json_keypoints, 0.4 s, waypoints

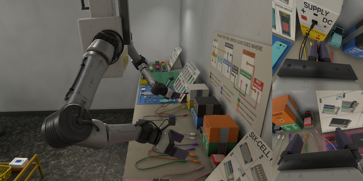R 334 -361 178, 90 0 -44, 0 -100 0, 94. L 409 277 121, 87 23 -44, 26 -97 0, 8. Base. Camera 219 -995 681, -8 93 -37, 100 6 -6
{"right": {"points": [225.6, -361.2, 230.7, 333.5, -304.0, 178.5, 333.6, -418.0, 178.2]}, "left": {"points": [305.0, 249.5, 174.1, 412.7, 264.1, 121.3, 405.5, 290.9, 121.2]}, "base": [0.0, 0.0, 0.000]}

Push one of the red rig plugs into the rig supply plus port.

{"right": {"points": [225.5, -360.7, 230.5, 333.5, -303.6, 178.3, 333.5, -417.6, 178.0]}, "left": {"points": [304.5, 342.4, 202.4, 412.3, 335.4, 149.3, 411.8, 355.4, 149.3]}, "base": [0.0, 0.1, 0.000]}
